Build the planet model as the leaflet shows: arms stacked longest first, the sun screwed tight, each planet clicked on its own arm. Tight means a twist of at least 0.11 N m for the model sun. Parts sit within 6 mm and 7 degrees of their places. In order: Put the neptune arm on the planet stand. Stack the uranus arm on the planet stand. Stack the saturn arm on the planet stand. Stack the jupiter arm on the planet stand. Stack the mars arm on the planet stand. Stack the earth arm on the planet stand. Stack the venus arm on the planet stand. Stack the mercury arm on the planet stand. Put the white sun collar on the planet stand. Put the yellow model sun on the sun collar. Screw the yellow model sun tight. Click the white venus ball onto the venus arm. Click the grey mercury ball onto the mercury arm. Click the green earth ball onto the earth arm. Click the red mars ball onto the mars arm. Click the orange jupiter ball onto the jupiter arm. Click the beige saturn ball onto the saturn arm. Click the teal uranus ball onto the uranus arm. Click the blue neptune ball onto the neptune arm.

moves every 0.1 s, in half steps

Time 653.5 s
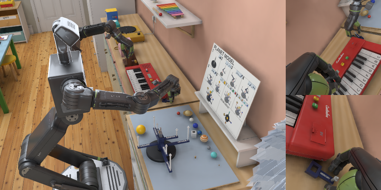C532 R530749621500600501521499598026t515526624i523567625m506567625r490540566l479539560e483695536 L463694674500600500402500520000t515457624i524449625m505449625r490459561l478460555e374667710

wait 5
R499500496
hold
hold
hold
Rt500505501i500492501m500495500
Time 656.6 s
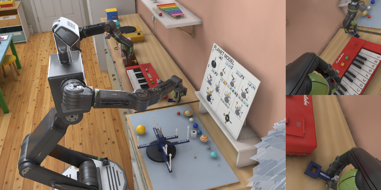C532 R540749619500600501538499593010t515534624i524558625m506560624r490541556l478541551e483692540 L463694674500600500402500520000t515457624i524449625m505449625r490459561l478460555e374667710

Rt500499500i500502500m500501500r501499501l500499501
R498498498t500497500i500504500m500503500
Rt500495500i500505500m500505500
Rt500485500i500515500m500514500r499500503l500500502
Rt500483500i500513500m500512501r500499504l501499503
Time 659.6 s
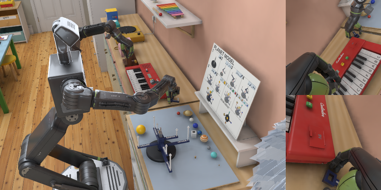C532 R529749623500600501532499595039t515519624i524574625m506574625r490540566l479539559e483694535 L463694674500600500402500520000t515457624i524449625m505449625r490459561l478460555e374667710

Rt500504500i500495500m500495500
Rt500504500i500495500m500495500
Ri500495500m500495500
Rt500504500i500495500m500495500
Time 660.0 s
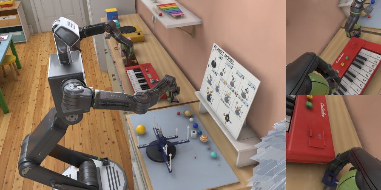C532 R529749623500600501532499595028t515524624i524567626m506567625r490540566l479539559e483694535 L463694674500600500402500520000t515457624i524449625m505449625r490459561l478460555e374667710

Rt500504500i500494500m500495500
Rt500499500i500494500m500499500
Rt500503499i499498499m500498499
R498500498t501512497i499496498m500495497r500500498l500500498
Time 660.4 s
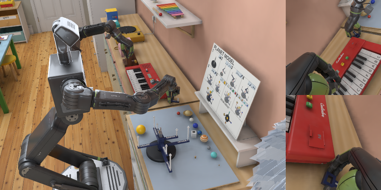C532 R529749623500600501532499595026t515523624i524563626m506564626r490540566l479539559e483694535 L463694674500600500402500520000t515457624i524449625m505449625r490459561l478460555e374667710

Rt502521495i498494497m499492496r500500497
R498498498t502522494i499492497m499491496l501500497
R498488500t502520495i499491498r500500497l501501497
R498480500m500491497r500500497
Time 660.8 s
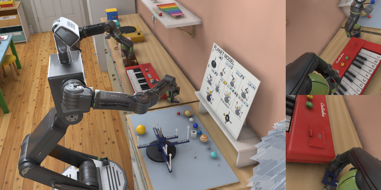C532 R529749623500600501532499595023t515526624i524564625m506564625r491540563l479539556e483693535 L463694674500600500402500520000t515457624i524449625m505449625r490459561l478460555e374667710

R498474498i499490497l500500498
R499474496r500500497l500500498
R498482498
Ri498491497r500500497l500501498
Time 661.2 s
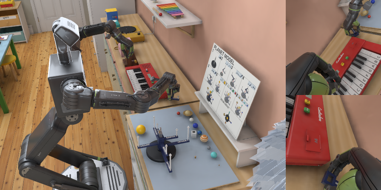C532 R529744622500600501532499595023t515526624i524563625m506564625r491540560l479540554e484691534 L463694674500600500402500520000t515457624i524449625m505449625r490459561l478460555e374667710

hold
hold
R498462498t501519494r499501498l500501499
R498424498500504500500
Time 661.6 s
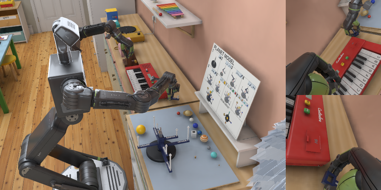C532 R529744623500600501532499595023t515526624i523563625m506564625r491540558l479540552e484690534 L463694674500600500402500520000t515457624i524449625m505449625r490459561l478460555e374667710

R497392493500522500500e514434485
R495380487500540502500r500502499l500501499
R493378468500556500500
R487390446500566500500
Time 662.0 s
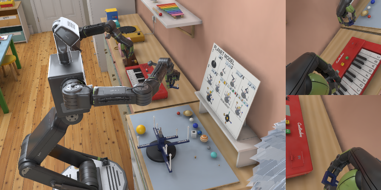C532 R528721621500600501550499587023t515526624i523563625m506564625r490542556l478542551e487675528 L463694674500600500402500520000t515457624i524449625m505449625r490459561l478460555e374667710

R482412420502572502500
R479438399502572502500e493450429
R476464382500572502500e488464422
R474482376500572502500e485478425
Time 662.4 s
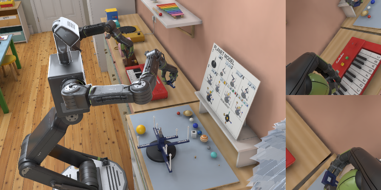C532 R524704600500600501590499544023t515526624i523563625m506564625r490542556l478542551e486664513 L463694674500600500402500520000t515457624i524449625m505449625r490459561l478460555e374667710

R472496375499572504500e484488433
R472500375499572504500e481490437
R472502375500572502500e480496440
R472502373500572502500e478496442
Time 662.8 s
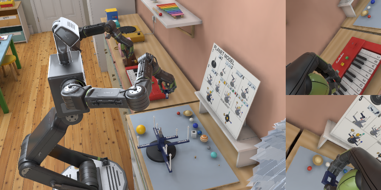C532 R519703573500600502600500492023t515526624i523563625m506564625r490542556l478542551e482662498 L463694674500600500402500520000t515457624i524449625m505449625r490459561l478460555e374667710

R474500374499572504500e475490445
R474500374499572504500e467468444
R472502375499570504500e459448444
R472500373500572502500e452442447
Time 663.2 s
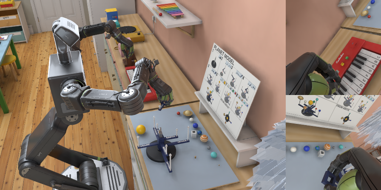C532 R514703547500600503582501443023t515526624i523563625m506564625r490542556l478542551e474656485 L463694674500600500402500520000t515457624i524449625m505449625r490459561l478460555e374667710

R472502373500572502500e449446450
R472502375500572502500e447452454
R474502384502566502500e452472457
R475506396501560504500e462500459
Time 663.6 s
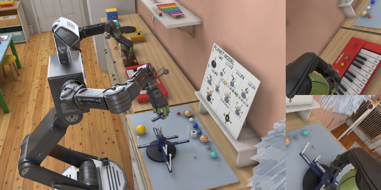C532 R509704524502600503549502413023t515526624i523563625m506564625r490542556l478542551e463647474 L463694674500600500402500520000t515457624i524449625m505449625r490459561l478460555e374667710

R481512418499546504500e473514465
R488516442500532502500e481516475
R494510470500516500500
R496504489
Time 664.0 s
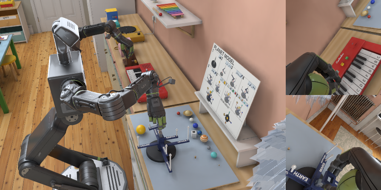C532 R506707508501600504520503402023t515526624i523563625m506564625r490542556l478542551e459650468 L463694674500600500402500520000t515457624i524449625m505449625r490459561l478460555e374667710

R498500500498500502500
R498498500
hold
hold
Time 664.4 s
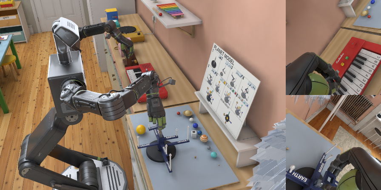C532 R506707508501600503519503402023t515526624i523563625m506564625r490542556l478542551e459650468 L463694674500600500402500520000t515457624i524449625m505449625r490459561l478460555e374667710

hold
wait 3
R502504502499500504500
R503510505496500507500
R503520505496500507500
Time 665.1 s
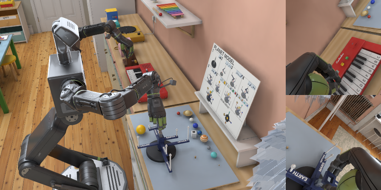C532 R506708508498600501519502402023t515526624i523563625m506564625r490542556l478542551e460650470 L463694674500600500402500520000t515457624i524449625m505449625r490459561l478460555e374667710

R502528502
R500532500500500502500
R500530500
R498528500
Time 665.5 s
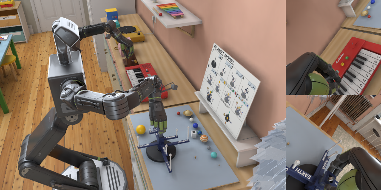C532 R506715509496600501519501402023t515526624i523563625m506564625r490542556l478542551e463652471 L463694674500600500402500520000t515457624i524449625m505449625r490459561l478460555e374667710

R498524500
R498518500
R500512500
hold
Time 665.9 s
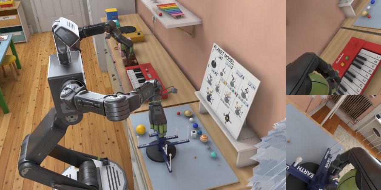C532 R506719508496600500519501402023t514526624i523564625m506564625r490542556l478542551e463654471 L463694674500600500402500520000t515457624i524449625m505449625r490459561l478460555e374667710

hold
hold
R500504500
R500510502498500502500
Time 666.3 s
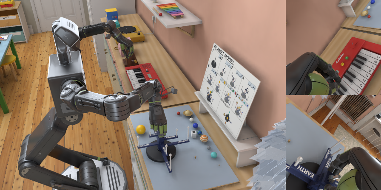C532 R506719508496600501519501402023t514526624i523564625m506564625r490542556l478542551e463654471 L463694674500600500402500520000t515457624i524449625m505449625r490459561l478460555e374667710

R502514502497500503500
R502516502497500505500
R500514500
R500510500
